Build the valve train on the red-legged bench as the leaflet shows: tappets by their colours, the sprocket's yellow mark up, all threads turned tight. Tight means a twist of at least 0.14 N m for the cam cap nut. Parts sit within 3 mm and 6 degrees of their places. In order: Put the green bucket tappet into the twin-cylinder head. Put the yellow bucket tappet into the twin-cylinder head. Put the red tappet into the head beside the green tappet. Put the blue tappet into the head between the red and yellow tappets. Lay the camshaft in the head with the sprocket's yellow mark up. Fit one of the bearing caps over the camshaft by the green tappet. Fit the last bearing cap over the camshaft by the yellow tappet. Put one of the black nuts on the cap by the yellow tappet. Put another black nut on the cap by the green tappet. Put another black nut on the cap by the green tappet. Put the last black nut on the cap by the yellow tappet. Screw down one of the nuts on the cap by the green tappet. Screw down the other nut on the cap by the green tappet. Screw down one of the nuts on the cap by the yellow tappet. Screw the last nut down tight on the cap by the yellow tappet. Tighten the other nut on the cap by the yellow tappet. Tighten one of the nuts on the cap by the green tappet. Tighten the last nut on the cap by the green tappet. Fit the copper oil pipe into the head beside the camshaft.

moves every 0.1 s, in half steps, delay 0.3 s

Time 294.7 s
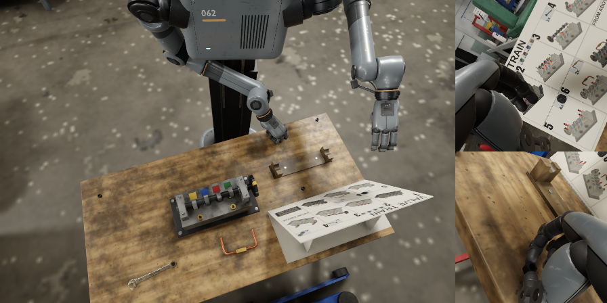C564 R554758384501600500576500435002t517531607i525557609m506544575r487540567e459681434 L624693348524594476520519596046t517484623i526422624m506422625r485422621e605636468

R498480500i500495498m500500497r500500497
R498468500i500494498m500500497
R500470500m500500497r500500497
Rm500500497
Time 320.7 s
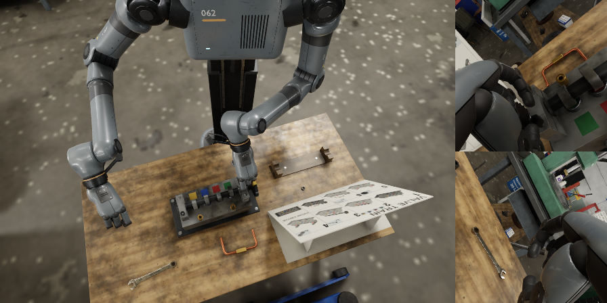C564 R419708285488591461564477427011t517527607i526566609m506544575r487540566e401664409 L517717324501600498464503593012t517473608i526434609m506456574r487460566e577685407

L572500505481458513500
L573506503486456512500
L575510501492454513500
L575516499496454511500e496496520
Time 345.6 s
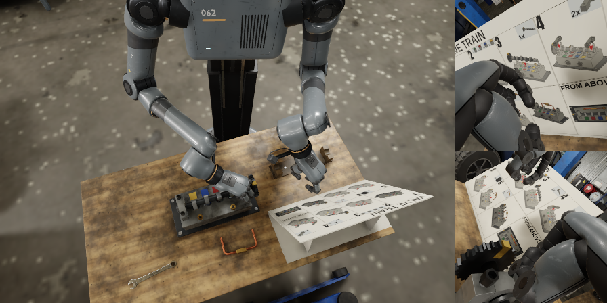C564 R518720310531594487587466463000t536543584i522534618m506544575r487540567e430681394 L565708317500600498424502565011t517473608i526435609m506456575r487460567e581684415

R480500498t494496495i502524509
R487498514t497497497i501516505
R494498521t498499498i501508502
R504498523t498500498i501506502
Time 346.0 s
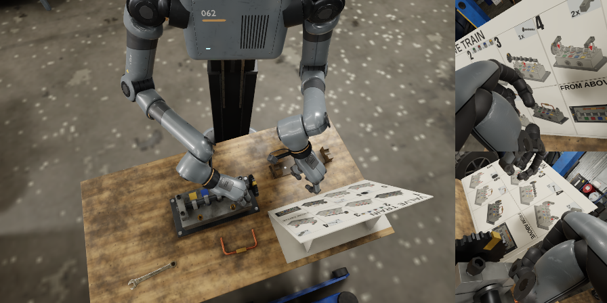C564 R514720306531594487586466463000t532541581i523546623m506544575r487540567e427680393 L566709316500600498424502565011t517473608i526435609m506456575r487460567e581684415

R516500525t497501498i500502501
R523500518i500502501
R526498511t497502498
R526498501i500502501
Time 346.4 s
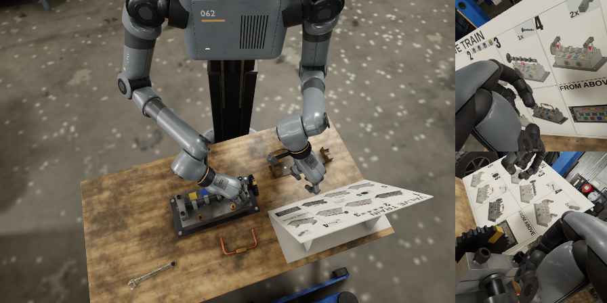C564 R512720309531594486586466463000t529541582i524551625m506544575r487540567e426680396 L565708316500600498424502565011t517473608i526435609m506456575r487460567e581684415

R526500491t498502499
R517500483
R504498478
R492500476t499501499
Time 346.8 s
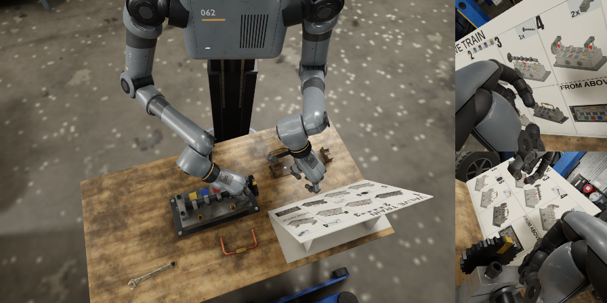C564 R516720311531594487586466463000t526542581i523546623m506544575r487540567e428681396 L565708317500600498424502565011t517473608i526435609m506456575r487460567e581684415

R482502478i500501500e499500496
R474502487t499501500i500497499 L496500497
R472500499i499494498
R476500508i499490497
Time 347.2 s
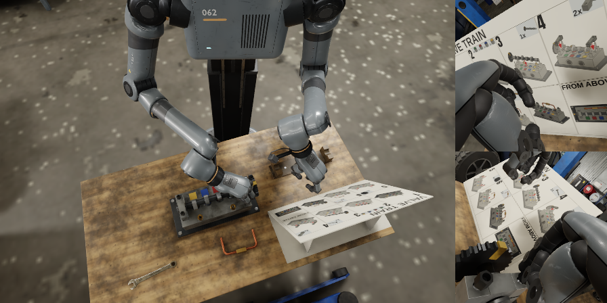C564 R518720308532594487586466463000t525544581i524553626m506544575r487540567e430681392 L566708317500600498424502564011t517473608i526435609m506456575r487460567e581685415

R481502517
R491502525i499489496
R503500529i499494498 L499498504
R514498523i500496499
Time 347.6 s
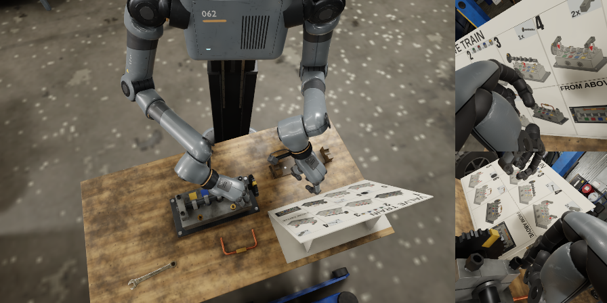C564 R514720306532594486586466463000t524544581i524556627m506544575r487540567e428680393 L566709316500600498424501564011t517473608i526435609m506456575r487460567e581685414

R520498512i500499500 L504500503
R522500502i500500501
R521502494
R519500487
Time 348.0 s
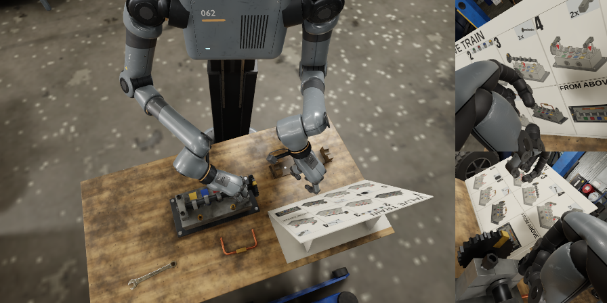C564 R514720311532594486586466463000t524544581i523547624m506544575r487540567e427681396 L565708317500600498424502565011t517473608i526435609m506456575r487460567e581685414

R512500480i500503501
R500500476
R487500473
R476500477
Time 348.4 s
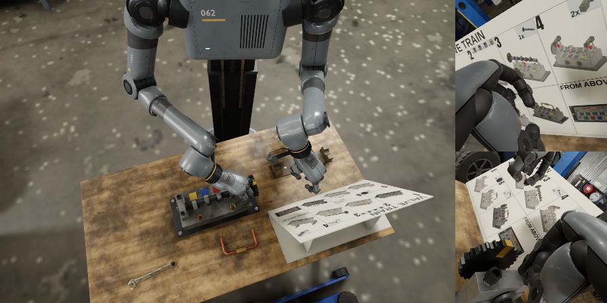C564 R518720311532594487587466463000t524543581i523545623m506544575r487540567e430681395 L566708317500600498424502565011t517473608i526435609m506456575r487460567e581685415

R470502486
R469496490i500496499 L494498499
R477484490
R488478490i500494498
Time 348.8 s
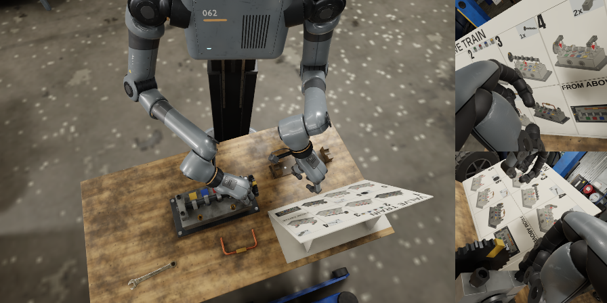C564 R517720307532594487586465463000t524544581i524554626m506544575r487540567e429681392 L566709317500600498424501564011t517473608i526435609m506456575r487460567e581685415

R497486491i500496499
R503498496 L504502501
Ri500499500
hold
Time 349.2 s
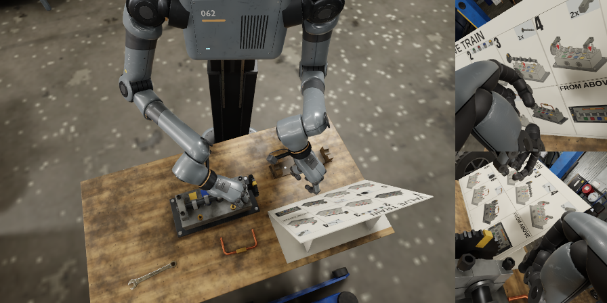C564 R513717305532594486586466463000t524544581i524549625m506544575r487540567e427680391 L565708316500600498424502565011t517473608i526435609m506456575r487460567e581685414

R501506504
R503518509
R499520514
R494512521
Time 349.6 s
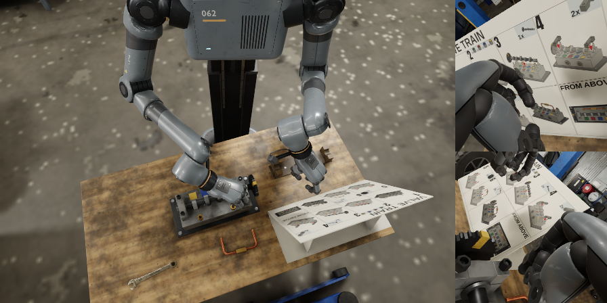C564 R514717304532594487586466463000t524544581i524547624m506544575r487540567e427680391 L566709316500600498424502565011t517473608i526435609m506456575r487460567e581685415

R494502523
R499500526
R508500524
R518498515
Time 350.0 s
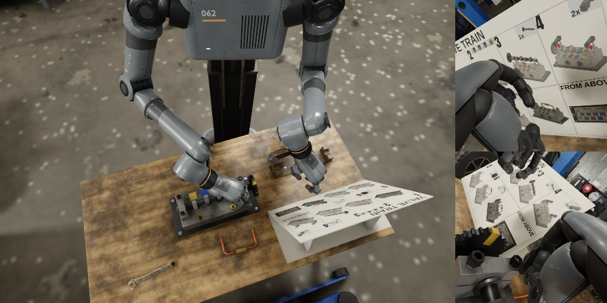C564 R513720306531594486586466463000t524544581i524548624m506544575r487540567e427680393 L566709316500600498424502565011t517473608i526435609m506456575r487460567e581685415

R524500504
R523500496
R519500487i500501500
R512498480i500502501
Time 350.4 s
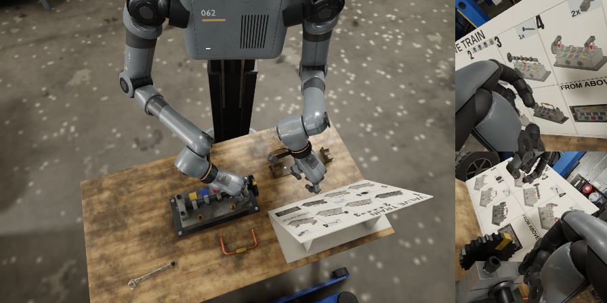C564 R515720311531594487586466463000t524544581i523546623m506544575r487540567e428681396 L566708317500600498424502565011t517473608i526435609m506456575r487460567e581685415

R500500476i500502501
R489500472
R479500472i500504502
R469502478i500499500
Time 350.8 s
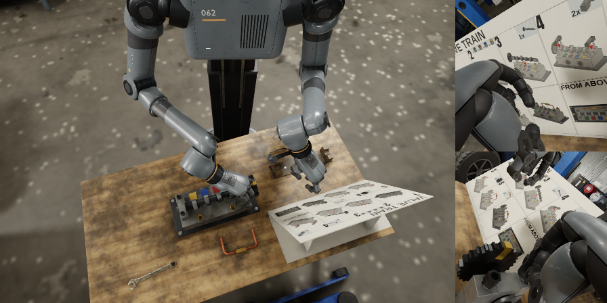C564 R519720310532594488587466463000t524544581i523543622m506544575r487540567e430681394 L566708317500600498424502565011t517473608i526435609m506456575r487460567e581685415

R465502494i500497499 L494500497
R468502508i499493498
R482502521i499490497
R497500528i499489497
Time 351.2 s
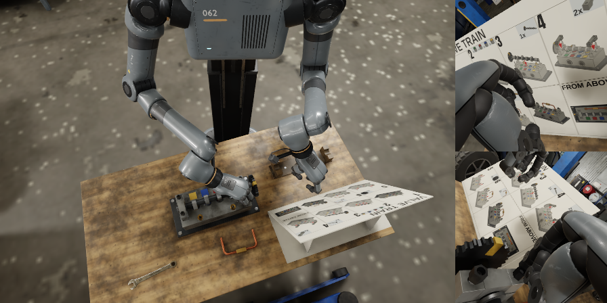C564 R516720306532594487586466463000t524544581i524555626m506544575r487540567e427680392 L566709316500600498424501564011t517473608i526435609m506456575r487460567e581685415

R513500529i499491497 L504498503
R519500518i500497499
R523500506i500499500
R521500496i500501500
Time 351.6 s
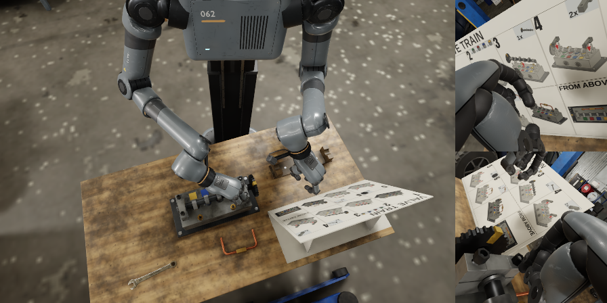C564 R513720310532594486586466463000t524544581i523547624m506544575r487540567e426680396 L565708316500600498424502565011t517473608i526435609m506456575r487460567e581685414

R517500487
R512500480
R502500476
R491498472i500503501
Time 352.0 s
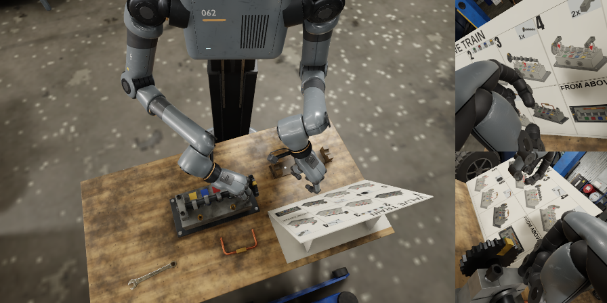C564 R517720311531594487586466463000t524543581i523545623m506544575r487540567e429681395 L565708317500600498424502565011t517473608i526435609m506456575r487460567e581685414

R478500474i500503501e495496493
R467502482e490496500
R468498488i500497499 L494500499
R476486487i500496499
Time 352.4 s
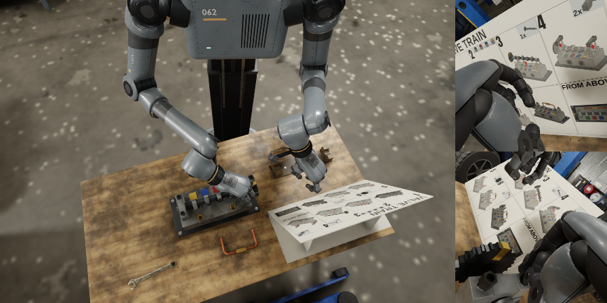C564 R519720308532594487586466463000t524544581i524551625m506544575r487540567e429681392 L566708317500600498424502564011t517473608i526435609m506456575r487460567e581685415

R488482488i500495498
Ri500496499
R503498496i500497499
Ri500498499
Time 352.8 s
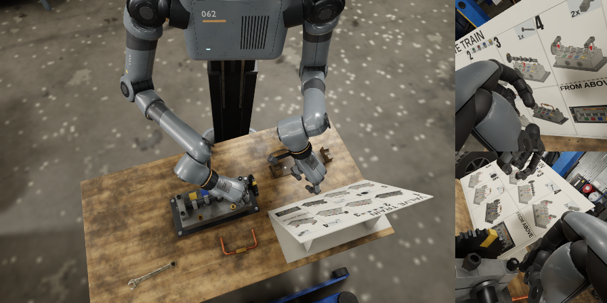C564 R514718305532594487586466463000t524544581i524550625m506544575r487540567e427680391 L565708316500600498424502565011t517473608i526435609m506456575r487460567e581685414

R500500500i500499500 L500500500
R499506504
R503516509
R501518514
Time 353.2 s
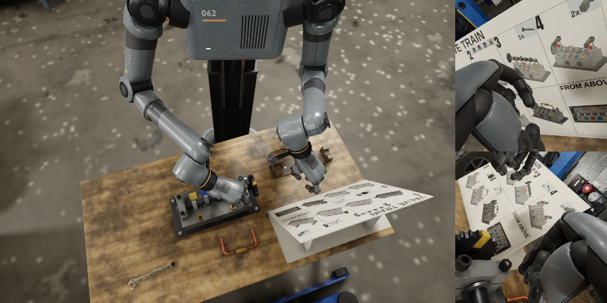C564 R514718304531594487586466463000t524544581i523546623m506544575r487540567e427680391 L566709316500600498424502565011t517473608i526435609m506456575r487460567e581685414

R494510519
R492502521
R496500524i500499500
R504500523
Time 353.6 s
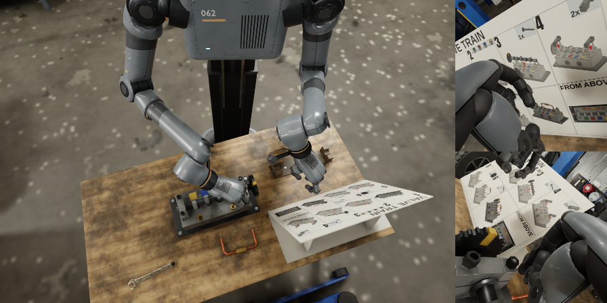C564 R514720306532594487586466463000t524544581i523547624m506544575r487540567e427680393 L566708317500600498424502565011t517473608i526435609m506456575r487460567e581685415

R512498514
R519500509
R520500502
R521500496
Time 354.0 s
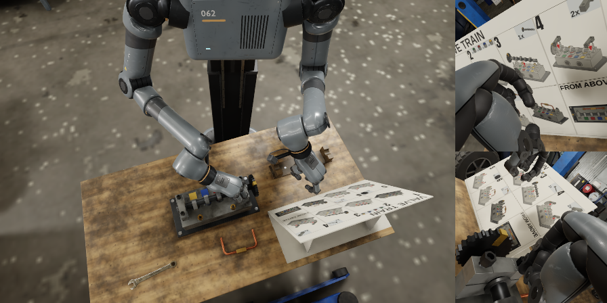C564 R513720310532594487586466463000t524544581i524548624m506544575r487540567e427680396 L566708317500600498424502565011t517473608i526435609m506456575r487460567e581685415

R520500489
R513500482i500502501
R504500478i500503501
R494498475
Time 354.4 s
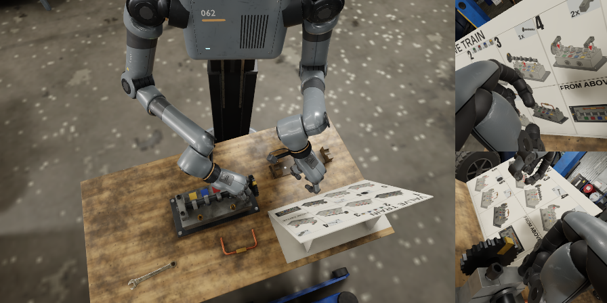C564 R517720311532594487586466463000t524543581i523546623m506544575r487540567e429681395 L565708317500600498424502565011t517473608i526435609m506456575r487460567e581685415

R485500471
R475496469
R469490472i500499500
R471486481i500497499
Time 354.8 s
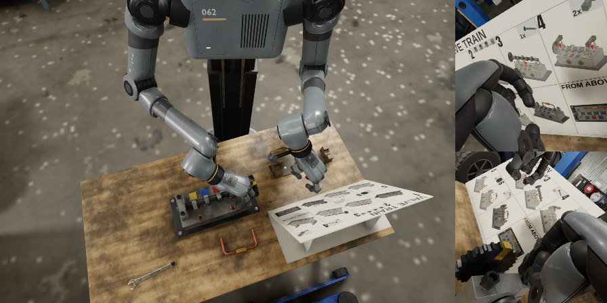C564 R519720309532594487587466463000t524544581i524551625m506544575r487540567e430681393 L566708317500600498424502564011t517473608i526435609m506456575r487460567e581685415

Ri500495498 L498498502
hold
R504500501i500499500
L502500500
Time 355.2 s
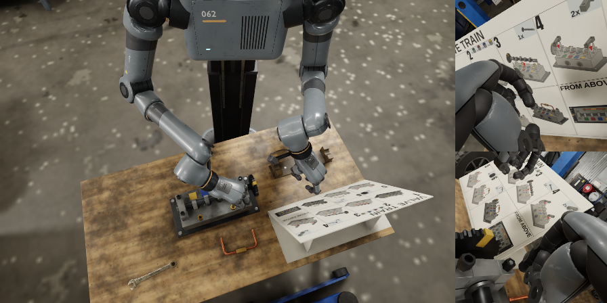C564 R513718304532594487586466463000t524544581i524550625m506544575r487540567e427679390 L565709316500600498424502565011t517473608i526435609m506456575r487460567e581685414

R500506500
R501512506i500499500
R499512514
R494506521
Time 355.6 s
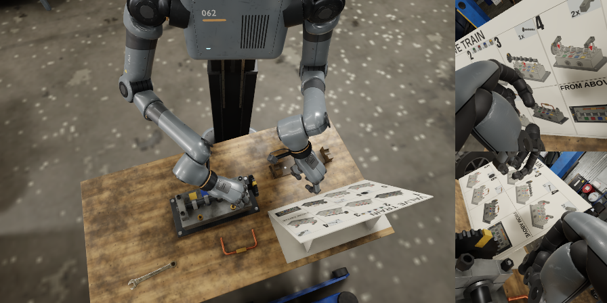C564 R514718304531594487586466463000t524544581i524548624m506544575r487540567e427679391 L566708317500600498424502565011t517473608i526435609m506456575r487460567e581685414

R492502521
R496502520
R503500517
R510500514
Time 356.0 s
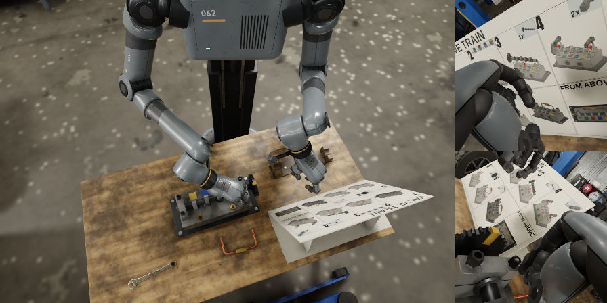C564 R513720307531594486586466463000t524544581i523547624m506544575r487540567e426680394 L566708317500600498424502565011t517473608i526435609m506456575r487460567e581685415

R514500511
R519500506
R520498500
R519500495
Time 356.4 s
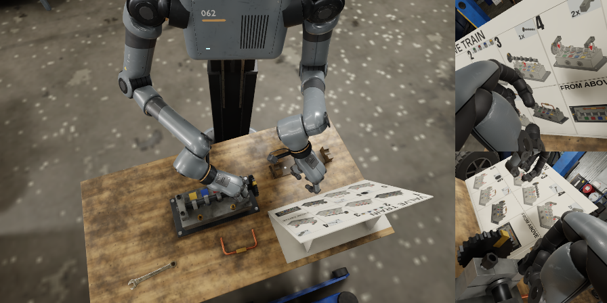C564 R514721311532594487586466463000t524544581i523547624m506544575r487540567e426680396 L566708317500600498424502565011t517473608i526435609m506456575r487460567e581685415

R514494492i500503501
R509486496
R505482497i500505502e508502503
hold
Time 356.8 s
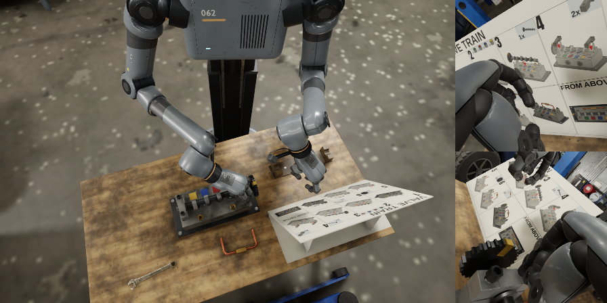C564 R517720311531594487586466463000t524544581i523544623m506544575r487540567e428681395 L566708317500600498424502565011t517473608i526435609m506456575r487460567e581685415

Ri500500501
R500498502
hold
R497492504
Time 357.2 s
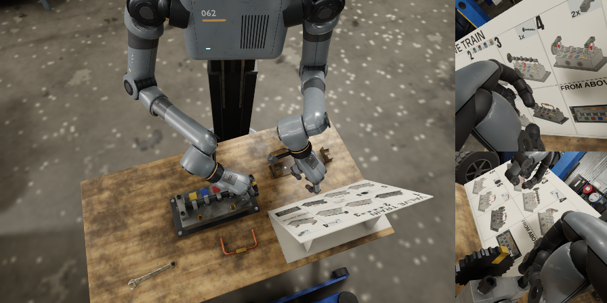C564 R519718311531594487586466463000t524544581i524549624m506544575r487540567e430681395 L566708317500600498424502565011t517473608i526435609m506456575r487460567e581684415

R491476506i500499500
R479474516
R459488533
R457510537
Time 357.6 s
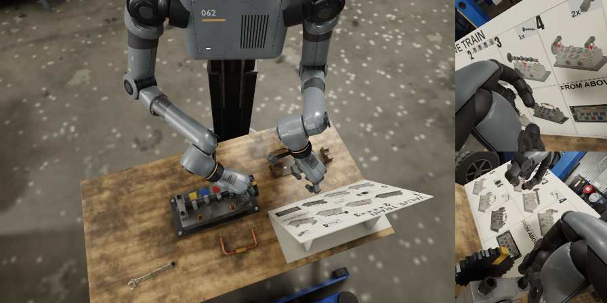C564 R518717311531594487586466463000t524544581i524548624m506544575r487540567e429681396 L566708317500600498424502565011t517473608i526435609m506456575r487460567e581684415

R471528525
R486528510
R498516502
hold
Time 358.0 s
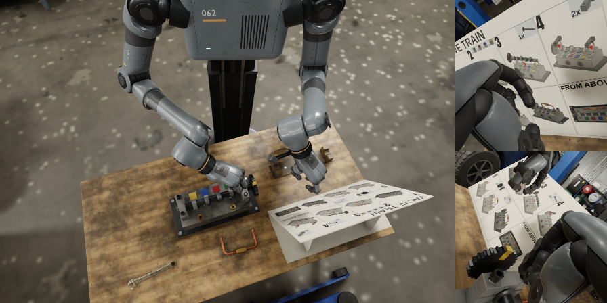C564 R511716318531594487586466463000t524544581i523547624m506544575r487540567e423679403 L566708317500600498424502565011t517473608i526435609m506456575r487460567e581684415

R500500500
hold
R495502507
R489510516
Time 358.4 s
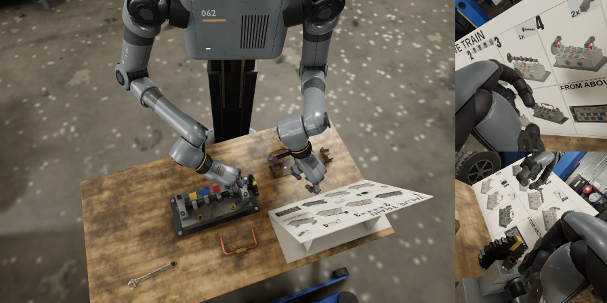C564 R510719318531594487586466463000t524544581i523547624m506544575r487540567e422679404 L566708317500600498424502565011t517473608i526435609m506456575r487460567e581684415

R490510523
R502504525
R507500519
R506500511
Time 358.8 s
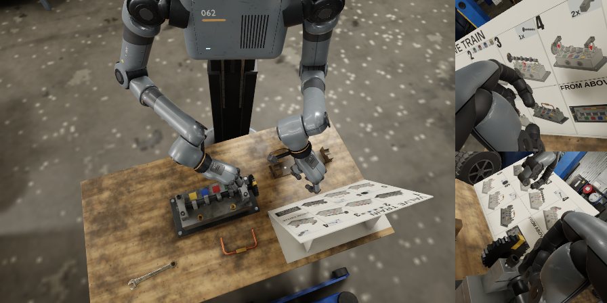C564 R508720320531594487587466463000t524544581i523547624m506544575r487540567e421678406 L566708317500600498424502565011t517473608i526435609m506456575r487460567e581684415

hold
hold
hold
R508498503i500499500
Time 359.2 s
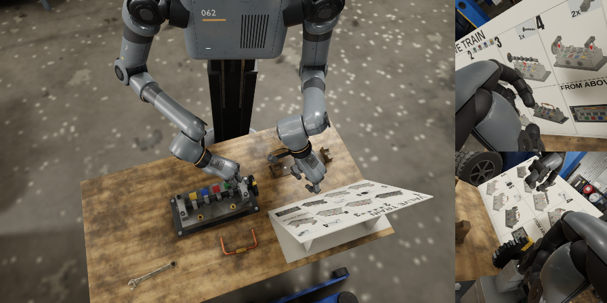C564 R509720324531594487587466463000t524544581i523547624m506544575r487540567e421678409 L566708317500600498424502565011t517473608i526435609m506456575r487460567e581684415

R515500509
R521500506i500501500
R524498500
R522498490i500503501
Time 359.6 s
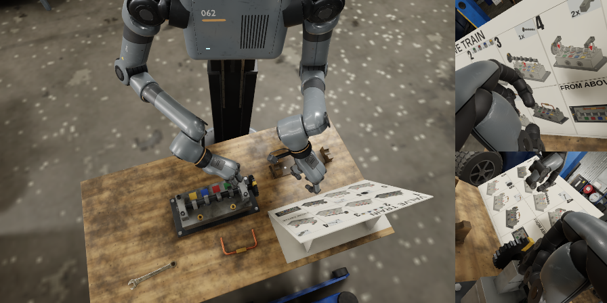C564 R510720324531594487587466463000t524544581i523545623m506544575r487540567e422679409 L566708317500600498424502565011t517473608i526435609m506456575r487460567e581684415

R516500480i500503501
R504500476
R490500476i500503501
R479500480e497498495
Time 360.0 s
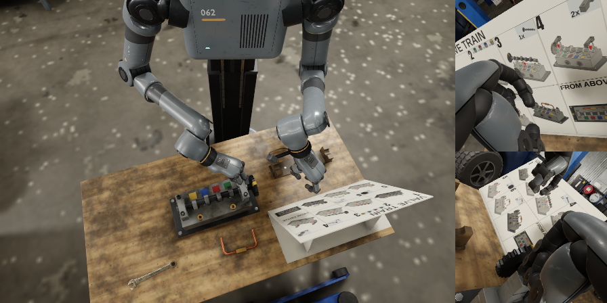C564 R514720325531594487587466463000t524543581i523545623m506544575r487540567e424680408 L565708317500600498424502565011t517473608i526435609m506456575r487460567e581684415

R474502487i500499500e492496501
R472504499 L498500500
R472504507
R479502516i499490497
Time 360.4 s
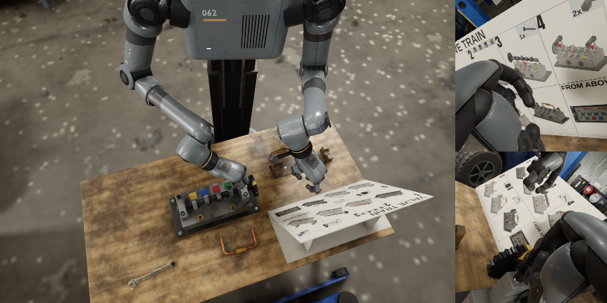C564 R513720321532594487586465463000t524544581i524553626m506544575r487540567e424680405 L566708317500600498424502564011t517473608i526435609m506456575r487460567e581684415

R487502524i499487496
R501502527i499488496
R515502531i499489496
R525504531i499493497
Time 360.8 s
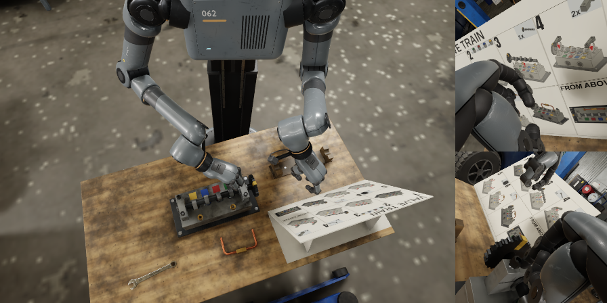C564 R509720320532594486586465463000t524544581i524555626m506544575r487540567e422679407 L566709316500600498424501565011t517473608i526435609m506456575r487460567e581684414

R525498511i500496499
R521500494500500500500i500498499
R515502482i500501500
R506500479i500502501
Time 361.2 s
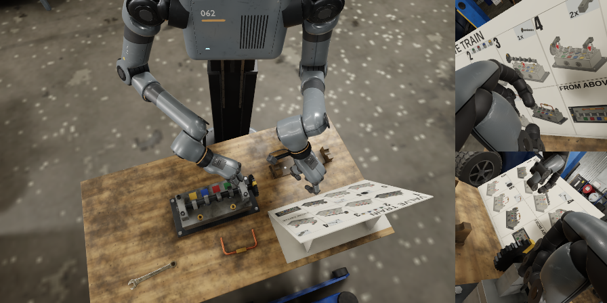C564 R512720325531594487586466463000t524544581i523543622m506544575r487540567e424680410 L566708317500600498424502565011t517473608i526435609m506456575r487460567e581684415

R496500477 L500500500
R484500477i500502501
R477502482i500499499
R471502491i500496499
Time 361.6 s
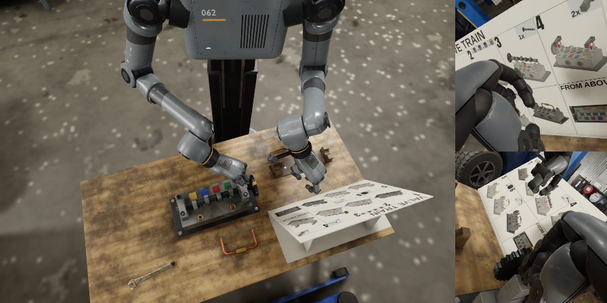C564 R515720324532594487586466463000t524543581i523546623m506544575r487540567e426681407 L566708317500600498424502565011t517473608i526435609m506456575r487460567e581684415

R469502501i500497499 L496500499
R475502512i499493498
R484502521
R497502526i499490497
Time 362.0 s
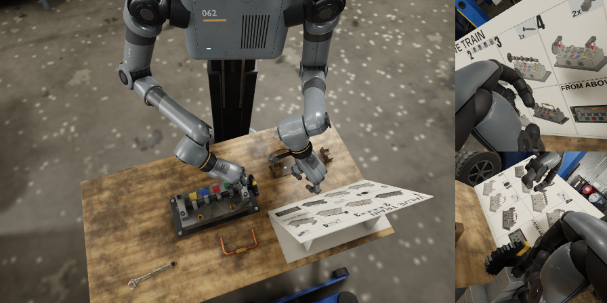C564 R512720320532594487586465463000t524544581i524554626m506544575r487540567e424680405 L566709316500600498424502564011t517473608i526435609m506456575r487460567e581684415

R511500530i499492497 L501498504
R520500526i499493497
R523498510i500496498
R521500498
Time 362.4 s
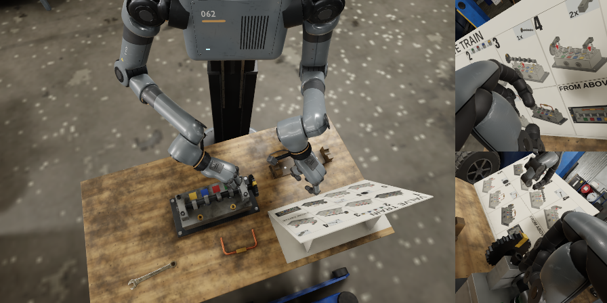C564 R508720321531594486586465463000t524544581i524549624m506544575r487540567e421678408 L565709316500600498424502565011t517473608i526435609m506456575r487460567e581684414

R518502489i500501501
R511500484
R504500478i501506503
R495500473i501506503
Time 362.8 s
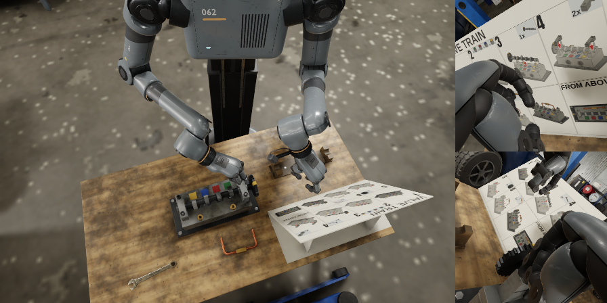C564 R513720325531594487586466463000t524544581i523540620m506544575r487540567e424680409 L566708317500600498424502565011t517473608i526435609m506456575r487460567e581684415

R485500471i500506502e498500489
R475502471i500505502
R469502482i500502500
R472490487i500495499 L494498499
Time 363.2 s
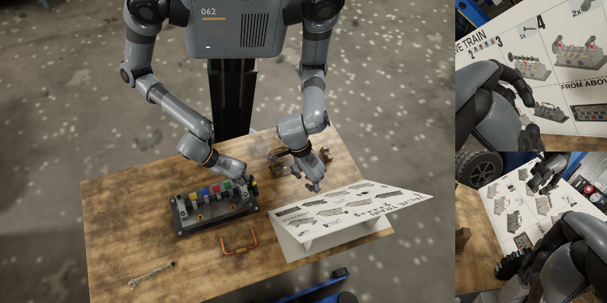C564 R515720324532594488586466463000t524544581i523544622m506544575r487540567e425680407 L566708317500600497424502565011t517473608i526435609m506456575r487460567e581684415

R484478489
R495480493i500496499
R501492496i500498499 L504500501
hold
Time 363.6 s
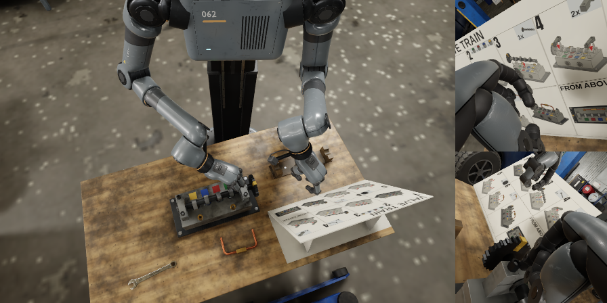C564 R510719319532594487586466463000t524544581i524550625m506544575r487540567e423679404 L565709316500600498424502565011t517473608i526435609m506456575r487460567e581685414

R500502498
hold
Ri500501500
R501506504
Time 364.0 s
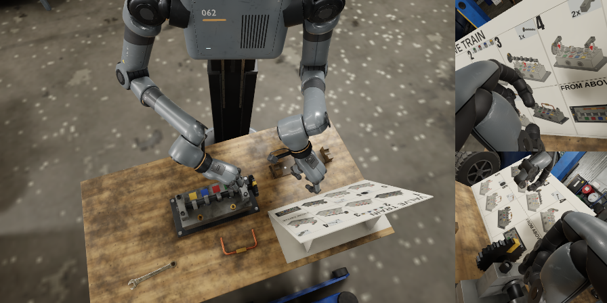C564 R510717318532594487586466463000t524544581i523547624m506544575r487540567e422679404 L566708316500600498424502565011t517473608i526435609m506456575r487460567e581685414

R505518507
R502522513
R492512519
R489502525
